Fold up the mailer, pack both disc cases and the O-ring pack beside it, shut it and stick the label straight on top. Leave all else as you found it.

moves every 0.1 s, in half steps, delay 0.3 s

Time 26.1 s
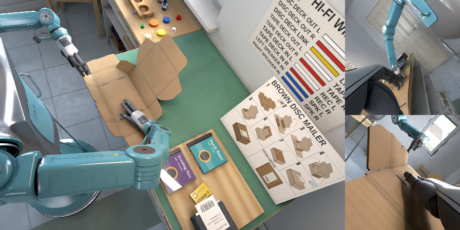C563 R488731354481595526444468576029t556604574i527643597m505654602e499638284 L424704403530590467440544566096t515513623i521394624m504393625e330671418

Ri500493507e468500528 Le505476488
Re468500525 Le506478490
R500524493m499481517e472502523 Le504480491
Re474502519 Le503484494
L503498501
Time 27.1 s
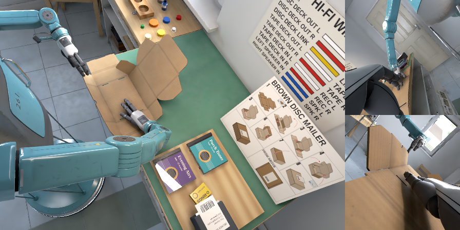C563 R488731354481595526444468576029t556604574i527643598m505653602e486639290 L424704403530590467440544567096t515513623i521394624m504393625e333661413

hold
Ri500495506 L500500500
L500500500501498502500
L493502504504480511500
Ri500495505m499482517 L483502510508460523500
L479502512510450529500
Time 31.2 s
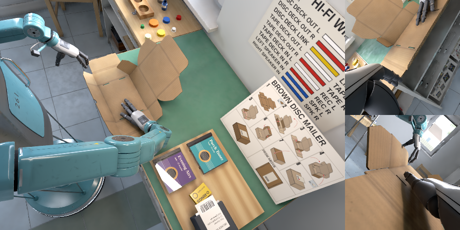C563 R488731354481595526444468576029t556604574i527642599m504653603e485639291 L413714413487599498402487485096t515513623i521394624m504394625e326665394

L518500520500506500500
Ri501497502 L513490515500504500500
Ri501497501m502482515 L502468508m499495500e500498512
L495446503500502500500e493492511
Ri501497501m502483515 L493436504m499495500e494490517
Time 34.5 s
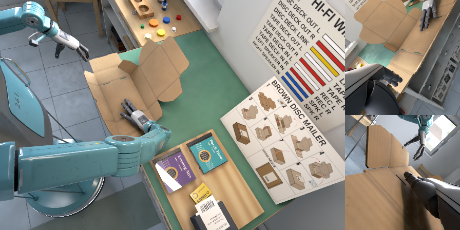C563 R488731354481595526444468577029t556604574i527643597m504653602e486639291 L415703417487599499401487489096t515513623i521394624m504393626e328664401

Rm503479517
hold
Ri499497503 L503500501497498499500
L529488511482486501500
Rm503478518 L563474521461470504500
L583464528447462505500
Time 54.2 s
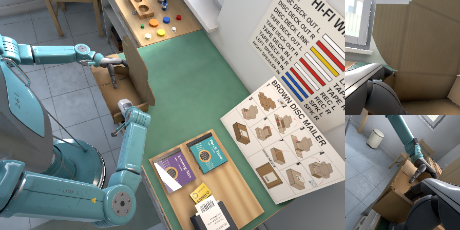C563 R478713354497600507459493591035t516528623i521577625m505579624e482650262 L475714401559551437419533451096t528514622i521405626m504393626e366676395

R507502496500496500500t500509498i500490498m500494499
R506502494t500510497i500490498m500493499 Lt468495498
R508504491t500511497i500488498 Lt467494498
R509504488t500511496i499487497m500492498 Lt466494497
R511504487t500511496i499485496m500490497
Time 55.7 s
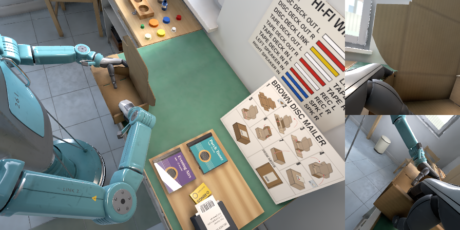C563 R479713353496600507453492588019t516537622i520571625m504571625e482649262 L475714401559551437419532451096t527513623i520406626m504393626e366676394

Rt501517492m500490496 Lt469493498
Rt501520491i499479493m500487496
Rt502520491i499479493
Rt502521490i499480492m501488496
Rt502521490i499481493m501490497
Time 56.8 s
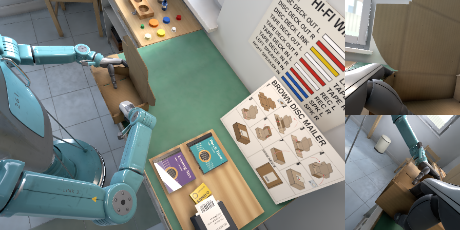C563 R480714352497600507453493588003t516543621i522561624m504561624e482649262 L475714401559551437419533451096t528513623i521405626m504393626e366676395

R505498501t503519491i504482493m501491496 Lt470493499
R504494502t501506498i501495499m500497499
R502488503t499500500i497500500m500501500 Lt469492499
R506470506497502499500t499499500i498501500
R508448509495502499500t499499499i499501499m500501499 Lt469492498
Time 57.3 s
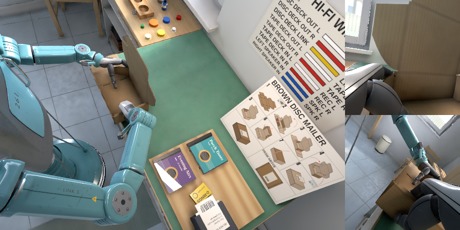C563 R480713352497600506452493588003t515543621i520560624m504561624e482649262 L475714401559551437419533451096t528513623i521405626m504393626e366676395

R507430512493500495500i499501499
R506426518494500497500t500501499m500501500 Lt469491498i500504501
R504446530505500504500i499499500m500499500
R500472537515500510500t500502499i500498500
R501492525513500506500t500494502i502499501m500500501 Lt471491499
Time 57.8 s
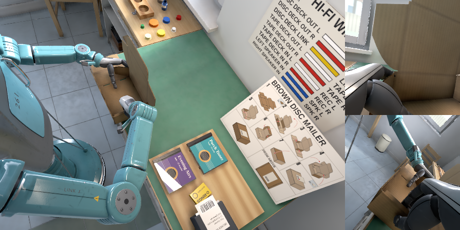C563 R481703353499600503453497588009t514538622i517562624m503563624e485645263 L475714401559551437419532451096t528513622i521405626m504393626e366676395

Rt500492502i504501501m501501501 Lt472492499
Rt501492503 Lt473492499
Rt501495502i503501501 Lt474493499
Rm500501500 Lt475493499
R503508501i501501500 Lt475493499
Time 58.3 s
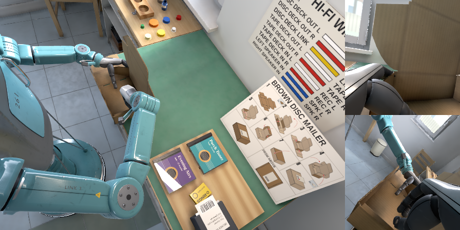C563 R481696359495599509453490588013t514534623i519562625m504563625e486644265 L475714401559551437419533451096t528512623i521404626m504393626e366676395

R503518501t500499500 Lt476493500
R503522501 Lt477493500
R502522499
R500524500 Lt478494500
Lt479494500
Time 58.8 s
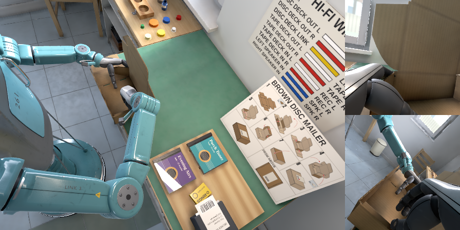C563 R481697359495599510453489588019t515530624i521564625m504564625e485644266 L475714401559551437419533451096t529512623i521404626m504393626e366676394

Lt480494500
Rt498498501 Lt481494500
R497524499 Lt482495500
Rt497498501 Lt483495500
Lt484495500
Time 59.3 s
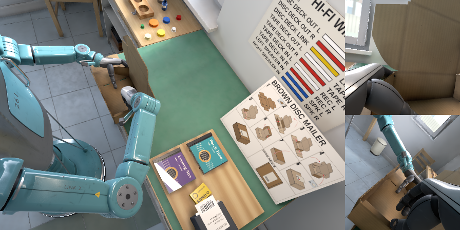C563 R482697359496600509453490588018t516531624i521564625m504564625e486644266 L475714401559552438419534452096t530512622i521403626m504393626e366676394

Rt497498501 Lt485495500
hold
Rt497497501
Lt484496501
R500524500501498502500
Rt496497501
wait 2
Li501506501
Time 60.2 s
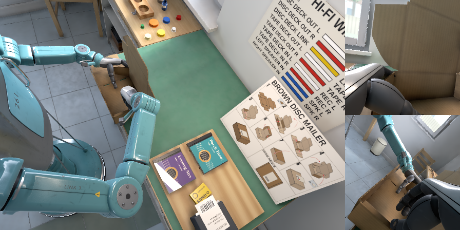C563 R482697359496600509453490588018t516531624i521564625m504564625e486644266 L475715401559552438419535452096t531511622i521403626m504393626e366677394

Rt495496501
hold
Li500505501
hold
Rt495496501 Li500505501
hold
hold
Rt494496500
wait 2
Rt494496501 Li499505502
Lt484496501
Li500507501
Rt494496501
Li501506501
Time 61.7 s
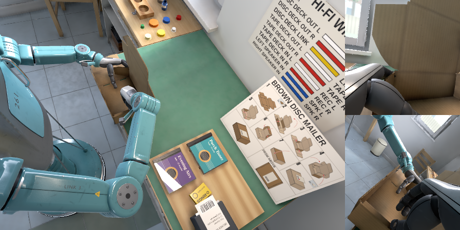C563 R481697359495600509453490588019t515530624i521564625m504564625e486644266 L475714402559552438419535452096t531511622i520401626m504393626e366676394

Lt485497500
Lt485498500
Li501503500
Lt485497501
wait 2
Lt480498500
Lt482498500i500502501
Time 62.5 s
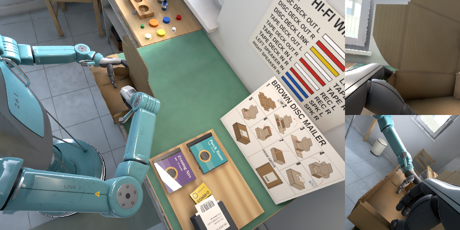C563 R481697359495600509453490588019t515530624i521564625m504564625e486644266 L475715401558552438419534453095t531509622i521405626m504393626e366676395

Lt483498500i500503501
Lt483498500
Lt484498501
Lt487498501
Lt483497501i501505501
Lt486498501
Lt482497501
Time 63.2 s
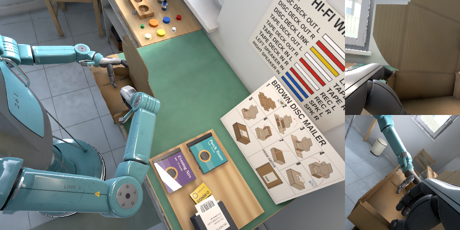C563 R481697359495600509453490588019t515530624i521564625m504564625e486644266 L474715402558552438419534453096t531509622i521405626m504393626e366676394

Lt485498501
Lt481497501
Lt483498501
Lt479497501i500504501
Rt494496500 Lt482497501
Lt481497501
Lt480497501
Lt479497500
R502524499 Lt477497500
Rt494496501 Lt477496500
R502528499 Lt476495500
R502530499 Li501503501
R502534499
R502538499 Lt476496500
Lt475496500i502506501
Li502506501
Lt474496499
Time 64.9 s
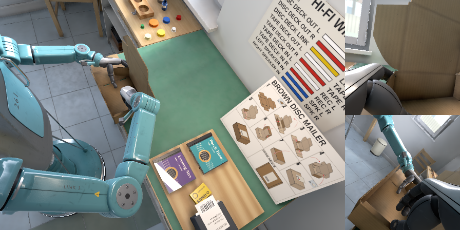C563 R481697359496600509453490588019t515530624i521564625m504564625e485644266 L475714401558551437419534452096t529509623i520403626m504393626e366676395

Li501505502
Rt493496501 Lt474496499
Li502504501
Lt474495499i502505501
Li502505501
Li502503501
R502526499 Li502502500
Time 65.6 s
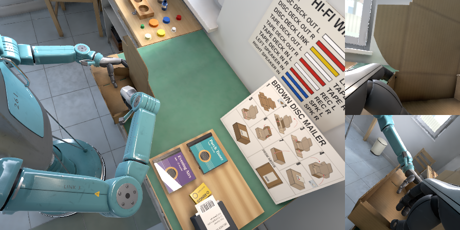C563 R482697359496600508453491588019t515530624i521564625m504564625e486644266 L475714402559551437419533451096t528510623i520400626m504393626e366676395

R502506499t493494501i500502500m500502500e501498495 Li502501500
R501496490497500499500t493492501i500503500m500503500 Li502501500
R503492477490500494500t496495501i500501500m500501500 Li502500500
R500510472490500494500t504499500i500502500m500502500
R494544478497500499500t506504499i500500501m500500501 Lt476496498i502498499
R491564484504500502500 Lt477497498
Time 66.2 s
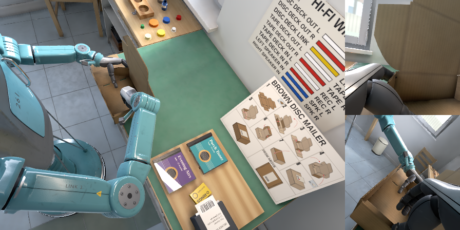C563 R482696357498600504453495588027t509524625i521566625m504566625e487642265 L475714402559551437419533451096t528509623i521399626m504393626e366677395

R494564490506500503500t503503500 Lt478497499i501498499
R499548494t501501500i500498499m500499499 Lt478497499i501498499
R501532497503500501500t501508498i500493498m500496498 Lt479498499i501497499
R501518497t500503500i500495500m500496500 Lt481498499i501497499
R502508496t500503500i500496500m500496500 Lt482499499i501497499
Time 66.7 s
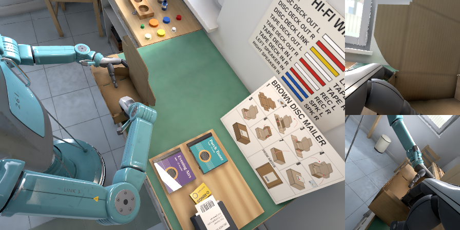C563 R480708352497600505453494588024t515528624i521566626m504566626e484647262 L475714402559551438419533451096t528509624i522397625m504393626e366677394

R504504495t500501501i500502501m500496501 Lt483500499
R504504495t500503501i500502500m500499500 Lt484501499
R504504495t500504500 Lt485501499
R504504495t500505500m500500499
Rt500506498i500493498m500495498 Li500499500
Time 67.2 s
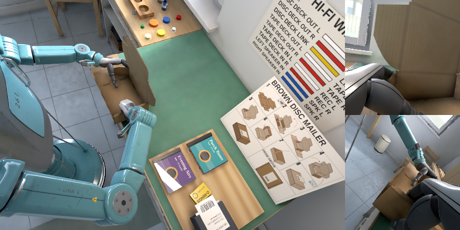C563 R480711352497600506453493588015t515532624i521563626m504562626e482648262 L475715402559551438419534452096t530507624i522394624m504393626e366676394

Rt501514494i499487496m500491497 Lt485502499
Rt502518492i499483495m501489497
Rt503521490i499482493m501489496 Lt484503498i499500500
Rt503522489i499482492
Rt503523489i499481492m500489495 Li499501500
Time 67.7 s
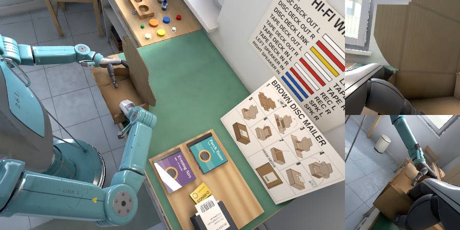C563 R481712351497600506453493588004t515541622i521560625m504560625e482648261 L475715401559552438419535452096t531507624i522393624m504393626e366677394

hold
R503502498498500501500t503522489 Lt483503499
hold
Lt483503499
hold
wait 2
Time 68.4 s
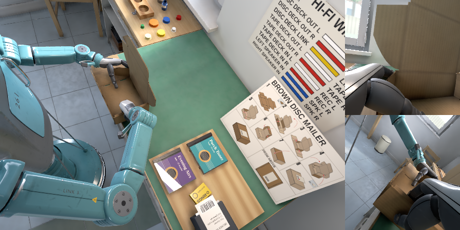C563 R480712351497600506453493588003t515541622i519560625m504560625e482648261 L475715401559552438419535452096t531507623i521394624m504393626e366677394

Lt483504498
hold
Lt483505498
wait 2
R503506498
R503508498 Lt483505498
R503512498
R503516498 Lt483506498
R503518498 Lt483507497
R503522498
Lt483508497
hold
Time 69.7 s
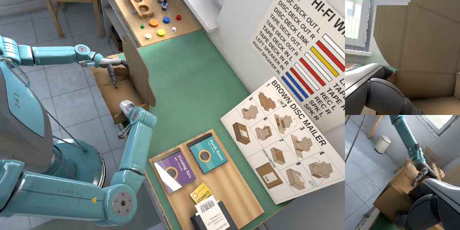C563 R480712352497600507453492588003t515541622i519559625m504559625e482649262 L475715401559552438420535452096t531507623i521394624m504393626e366677394

hold
Lt483508497
hold
Rt503521491i501484494m501491497 Lt483509496
R502520496500500496500t503518493i501486495m501492498
R502520496502500492500t502515494i501487496m501493498 Lt483510496
R502520496503500489500t502514495i500489496m500494498 Lt483511496
R502520496503500489500t501513495 L499512498t483512495
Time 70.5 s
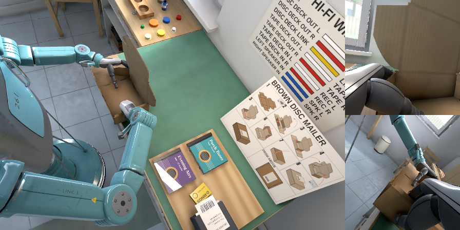C563 R480712352497600507453492588003t515541622i520559625m504559625e482649262 L475715401559552438420535452096t531507623i521394624m504393626e366677394

R501518495503502489500t501512496i499490497 L498498501504502500500t482513495
R501518495503502489500t501511496i499491497m500495498 L500478507502502499500t483513494
R502518496503500489500 L495462528500500500500t485512494
R502516496503500489500 L488452548t490506496
Rt501510497i500491497e500498496 L470444561t499497503
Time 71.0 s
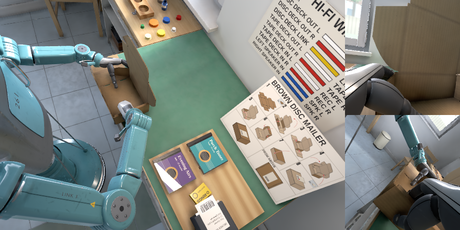C563 R480712352507599513452492587004t516540622i521559625m504559625e481649258 L475712402559552438419535452096t521515621i521394624m504393626e365676395

L452440565503504498500t506493505
L433442557513514502500t504493505
L422450540526526506500t500495502
L419456524539536508500t498497501
L430462506547544510500e451438572
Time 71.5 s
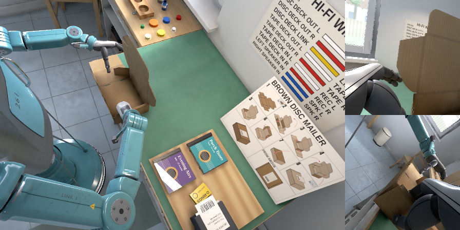C563 R480712352512598515452492587004t516540623i521559625m504559625e481649257 L464698416557555438418536456096t517515622i521394624m504393626e354671407

L471470473551548512500e488444571
L513478442552550514500e533462562
L538482425553550511500
L542482421553548511500
L541482419553548511500
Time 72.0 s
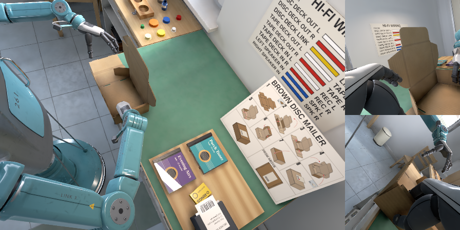C563 R480712352512598515452492587004t516540623i521559625m504559625e481649257 L451690413527583451407535508096t515513623i521394624m504393626e347658425

L541484419553548511500
L548490419548542512500
L554496418540536509500
L563504420526526506500
L566512423516516504500
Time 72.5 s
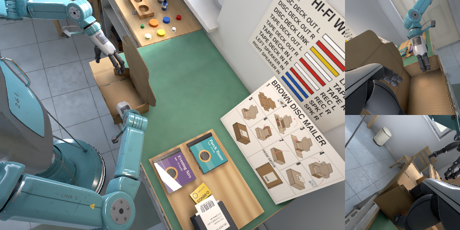C563 R480712352512598515452492587004t516540623i521559625m504559625e481649257 L461686393503599490419509558096t515512623i521394624m504393626e374656430

L568516426511512503500
L567518432510510501500
L553524449507506500500
L536530470
L518524487
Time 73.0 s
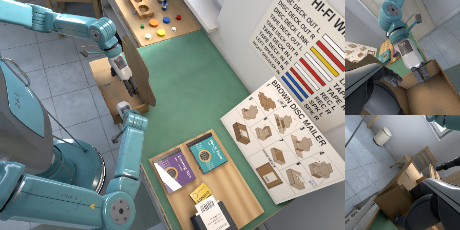C563 R480712352512598515452492587004t516540623i521559625m504559625e481649257 L478689374498600507429494571096t515512623i521394624m504393626e401656417

hold
hold
hold
L501512502
L500522500500502500500
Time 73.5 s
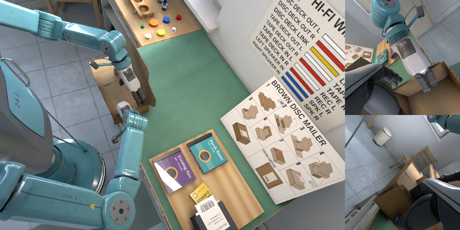C563 R480712352512598515452492587004t516540623i521559625m504559625e481649257 L483693370499600509430493571096t515512623i521394624m504393626e405657413

L500522500
L502516499
L503514501
L501516502
L499516503
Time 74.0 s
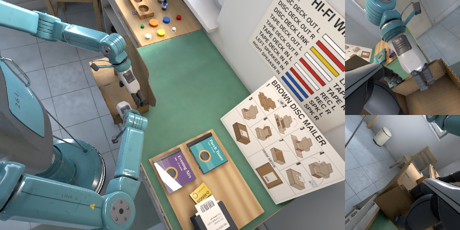C563 R480712352512598515452492587004t516540623i521559625m504559625e481649257 L483697370499600509431493572096t515512623i521394624m504393625e404658412

Lm501501500
Lm501503500
Lm501504501
Ri499492497m500496499
L499502503m500505502
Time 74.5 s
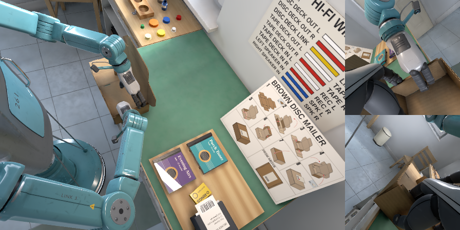C563 R480712352512598515452492587004t516540623i521559625m504559625e481649257 L483698369501600508431495572096t515512623i521394624m504391624e404658412

L499488503505500504500
L499480503509500508500i501501501m500506502
L500478500515500510500m500505501
L501488497517500509500m500499500
L501504497513502506500m500498499
L499514498i499500500m500497499
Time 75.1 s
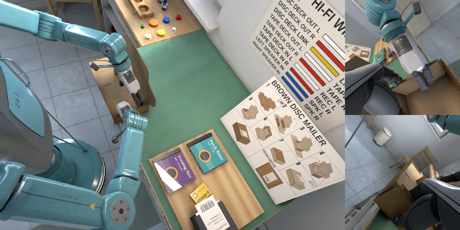C563 R480712352512598515452492587004t516540623i520559625m504560625e481649257 L483695370497599512431489571096t515512623i521394624m504396626e405657412

L500516500503500501500
L502518499
L502522499
L501524502m500496500
Lm500495500
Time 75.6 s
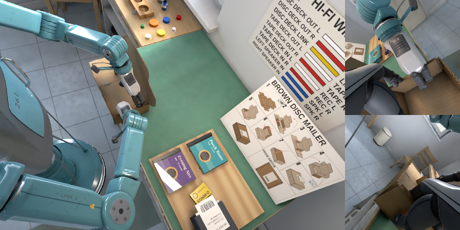C563 R480712352512598515452492587004t516540623i520559625m504560625e481649257 L483696370495598520432482571096t515512623i521394624m504397625e408655411

Lm500494500
Lm500493500
hold
L499518503i500503501
L501504502503500505500m501493499
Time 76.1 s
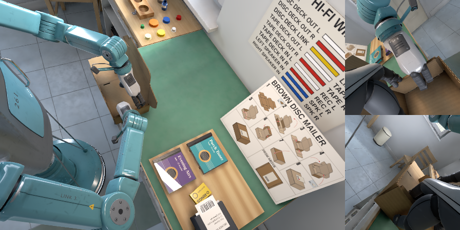C563 R481712351512598515452492587004t516540623i520559624m504559625e481649257 L483696369496598518432484571096t515512623i521393624m504397625e408656411

L502488499501500502500t500497501i500505502m500498500
L507476492500500500500t500495502m500501500
L511474487499500498500t500487503i499508502m500505500
L514482485495502496500t500473504i499517504m500512500
L515490487492506493500t500499500i500501500m500500499
